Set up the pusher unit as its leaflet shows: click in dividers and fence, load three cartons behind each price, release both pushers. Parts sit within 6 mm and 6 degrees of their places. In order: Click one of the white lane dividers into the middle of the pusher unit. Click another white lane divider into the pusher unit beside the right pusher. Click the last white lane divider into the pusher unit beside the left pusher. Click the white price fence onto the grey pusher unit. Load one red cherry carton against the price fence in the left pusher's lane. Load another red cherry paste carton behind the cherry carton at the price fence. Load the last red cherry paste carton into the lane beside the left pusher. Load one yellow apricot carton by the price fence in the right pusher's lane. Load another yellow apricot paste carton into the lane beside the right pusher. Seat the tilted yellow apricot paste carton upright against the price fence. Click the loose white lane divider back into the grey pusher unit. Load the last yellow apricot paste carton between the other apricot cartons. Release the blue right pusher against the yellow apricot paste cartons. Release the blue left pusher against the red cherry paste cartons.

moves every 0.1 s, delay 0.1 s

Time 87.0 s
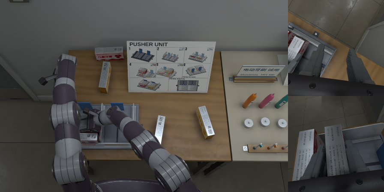C568 R420834357419558501501499600039e501759312 L402804383462591486466500594045e435724328

R502502498500500500500
hold
hold
R501502499499500500510
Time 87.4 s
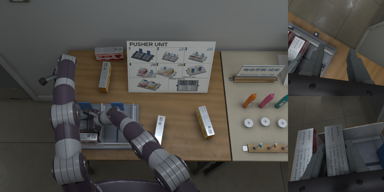C568 R420835357419558502501499600039e501760312 L402804383462591486466500594045e435724328

R501502498499500500506
hold
R501498499
hold
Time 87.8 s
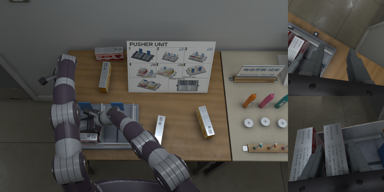C568 R420836357419558501501500600045e501760312 L402804383462591486466500594045e435724328

hold
hold
R501490499 L496499497500502502525
R502480499 L491498495499504504500
R509472497501502500500 L486497493498505507500
